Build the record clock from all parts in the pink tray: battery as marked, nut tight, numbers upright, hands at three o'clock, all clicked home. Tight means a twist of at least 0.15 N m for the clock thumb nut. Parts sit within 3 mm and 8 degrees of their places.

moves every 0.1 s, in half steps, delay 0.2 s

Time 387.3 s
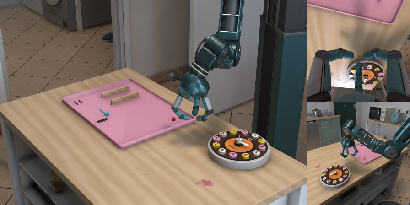C526 R522692614501600499599500512027t500478637i518511637m481511637e559661674

R420494551477592511500
R431490546463586520500
R438490544456584522500
R442490542453582520500
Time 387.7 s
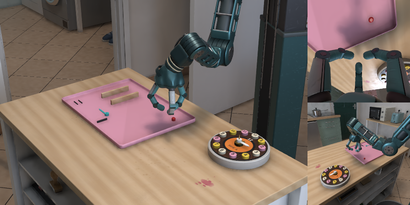C526 R506691623493599489590501456027t500478637i518511637m481511637e554660674

R444492539449582515500
R447494535446582510500
R448494534444580506500
R449494532442578502500
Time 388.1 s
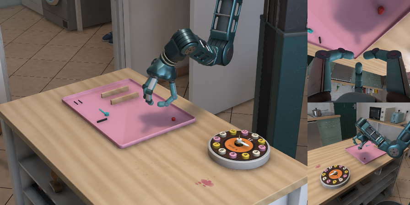C526 R494689631468589467551487415027t500478637i518511637m481511637e555664683

R451496533438574499500
R452496532435572497500
R452498532434572489500
R451498529435570480500
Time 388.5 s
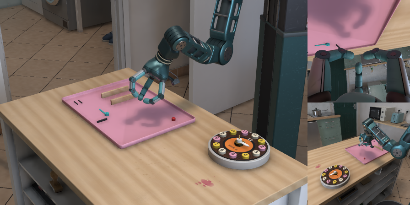C526 R482688638444569455497444417027t500478637i518511637m481511637e556666692

R451498529437570471500
R451500529439568465500
R454500528441568462500
R455500527444568459500
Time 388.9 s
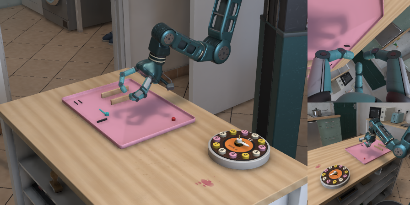C526 R473687644434561457458422454027t500478637i518511637m481511637e553666695

R458500524448568452500
R459500522455568447500
R460504520464568441500
R461510519471568439500
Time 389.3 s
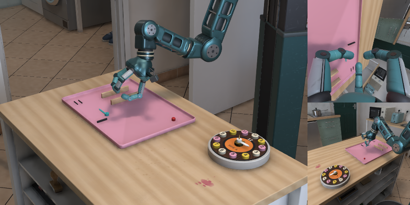C526 R464687649434567465426434512027t500478637i518511637m481511637e545664696

R465518517477570436500
R472526514485572437500
R478534509495570436500
R485540504502560440500
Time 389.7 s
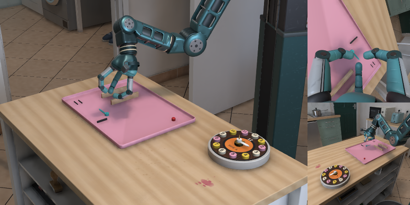C526 R456691654458588480427480565027t500478637i518511637m481511637e528656695

R489538502511538448500
R494534501516516457500
R498530499516502465500
R500520500512500477500
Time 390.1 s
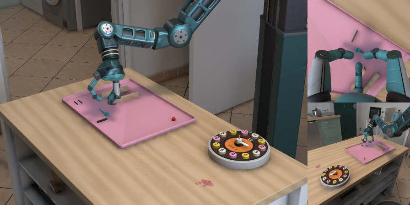C526 R454699655489599495446499584027t500478637i518511637m481511637e514645691

hold
hold
R503500500500498500500
hold
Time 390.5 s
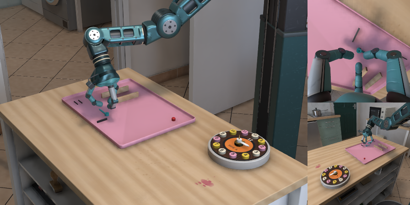C526 R455702655500600500446500584027t500478637i518511637m481511637e508638689

R500502500
hold
hold
R498510499
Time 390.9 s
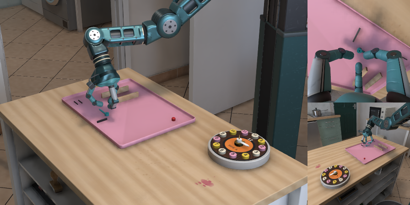C526 R455702655500600500445500584027t500478637i518511637m481511637e508638688

R494524498
R494532498500502500500
R497532498
R498526499
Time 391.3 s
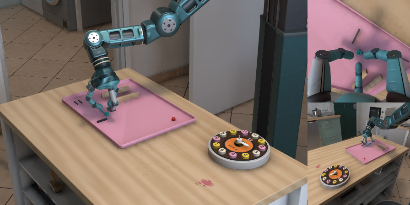C526 R454706654500600500446500584027t500478637i518511637m481511637e506635688

R500518500
R500512500
R500508500
R500504500
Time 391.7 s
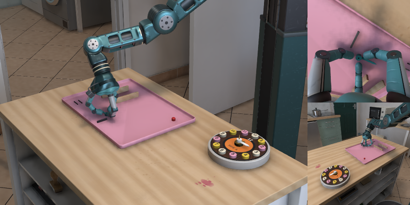C526 R454710654500600500446500584027t500478637i518511637m481511637e505633687

hold
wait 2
Rt500505500i496497500m504498500
Rt500506500
Ri495497500m505497500
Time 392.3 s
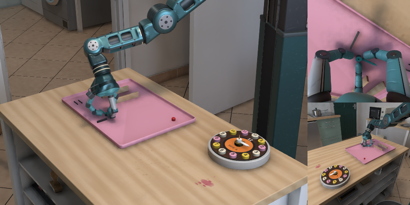C526 R454711654500600500446500584027t500478637i518511637m481511637e504633687

Rt500504500i495497500m505497500
Rt500504500i495497500m505497500
Rt500504500i495497500m505497500
Rt500500499i498499498m502499498
